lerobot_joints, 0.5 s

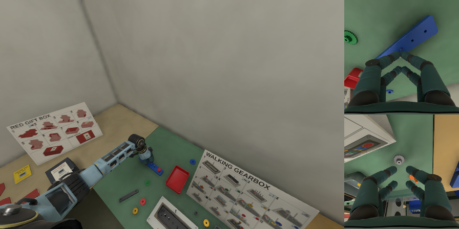R joints 53 92 -123 114 -102 33 -26, 128 -374 54, -22 22 -95, -70 -72 -1, 17, tips 19 -17 131, 19 17 131, -19 17 131, -19 -17 131. L joints 21 32 -36 76 -132 71 45, 482 235 51, 9 -19 -98, 90 44 0, 0, tips 19 6 131, 19 -10 131, -19 -6 131, -19 7 130. Torso joints 830. Base. Camera 135 16 779, 74 15 -65, 20 -98 0
{"right_j1.pos": 52.6, "right_j2.pos": 91.9, "right_j3.pos": -122.5, "right_j4.pos": 114.0, "right_j5.pos": -102.3, "right_j6.pos": 33.1, "right_j7.pos": -25.8, "right_grip.pos": 15, "right_thumb_x.pos": 18.5, "right_thumb_y.pos": -16.9, "right_thumb_z.pos": 130.9, "right_index_x.pos": 18.6, "right_index_y.pos": 16.6, "right_index_z.pos": 131.3, "right_middle_x.pos": -18.6, "right_middle_y.pos": 17.0, "right_middle_z.pos": 131.1, "right_ring_x.pos": -18.6, "right_ring_y.pos": -17.1, "right_ring_z.pos": 131.2, "left_j1.pos": 21.4, "left_j2.pos": 32.2, "left_j3.pos": -35.8, "left_j4.pos": 76.5, "left_j5.pos": -132.4, "left_j6.pos": 71.0, "left_j7.pos": 44.9, "left_grip.pos": 0, "left_thumb_x.pos": 18.6, "left_thumb_y.pos": 6.0, "left_thumb_z.pos": 131.2, "left_index_x.pos": 18.6, "left_index_y.pos": -10.2, "left_index_z.pos": 131.0, "left_middle_x.pos": -18.6, "left_middle_y.pos": -6.5, "left_middle_z.pos": 130.7, "left_ring_x.pos": -18.6, "left_ring_y.pos": 6.5, "left_ring_z.pos": 130.4, "t1.pos": 830.2, "forward.pos": 0.0, "left.pos": 0.0, "turn_left.pos": 0.0}

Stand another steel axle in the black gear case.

{"right_j1.pos": 52.6, "right_j2.pos": 91.9, "right_j3.pos": -122.5, "right_j4.pos": 114.0, "right_j5.pos": -102.3, "right_j6.pos": 33.1, "right_j7.pos": -25.8, "right_grip.pos": 16, "right_thumb_x.pos": 18.5, "right_thumb_y.pos": -17.4, "right_thumb_z.pos": 131.4, "right_index_x.pos": 18.6, "right_index_y.pos": 16.7, "right_index_z.pos": 131.2, "right_middle_x.pos": -18.6, "right_middle_y.pos": 17.4, "right_middle_z.pos": 131.2, "right_ring_x.pos": -18.6, "right_ring_y.pos": -16.6, "right_ring_z.pos": 131.2, "left_j1.pos": 20.0, "left_j2.pos": 35.9, "left_j3.pos": -34.9, "left_j4.pos": 87.6, "left_j5.pos": -131.6, "left_j6.pos": 76.8, "left_j7.pos": 49.8, "left_grip.pos": 0, "left_thumb_x.pos": 18.6, "left_thumb_y.pos": 2.0, "left_thumb_z.pos": 129.6, "left_index_x.pos": 18.6, "left_index_y.pos": -3.6, "left_index_z.pos": 128.4, "left_middle_x.pos": -18.6, "left_middle_y.pos": -2.4, "left_middle_z.pos": 129.0, "left_ring_x.pos": -18.6, "left_ring_y.pos": 3.3, "left_ring_z.pos": 128.9, "t1.pos": 830.2, "forward.pos": 0.2, "left.pos": 0.0, "turn_left.pos": 0.0}
